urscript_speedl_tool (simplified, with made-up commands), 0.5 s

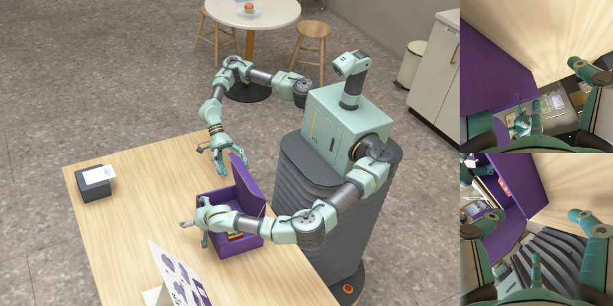R 51 1227 1274, 36 58 -73, 62 43 65, 111, tips 0 -63 147, 56 32 147, -55 32 147. L -63 1273 1061, -33 72 61, -87 1 -48, 110, tips 0 63 146, 54 -31 147, -55 -31 147. Base. Camera 2127, 3 67 74, 100 -4 0

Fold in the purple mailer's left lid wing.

right: speedl(in_tool([0.004, -0.007, 0.000, 0.02, 0.01, 0.04]), a=5)
right: rq_move(56)
right: set_thumb([0.000, 0.000, 0.000])
right: set_index([0.000, 0.000, 0.000])
right: set_middle([0.000, 0.000, 0.000])
left: speedl(in_tool([-0.005, 0.000, -0.002, 0.01, 0.01, -0.02]), a=5)
left: rq_move(33)
left: set_thumb([0.000, 0.000, 0.000])
left: set_index([0.001, -0.002, -0.002])
left: set_middle([0.000, 0.000, 0.000])
set_base([0.000, 0.001, 0.000])
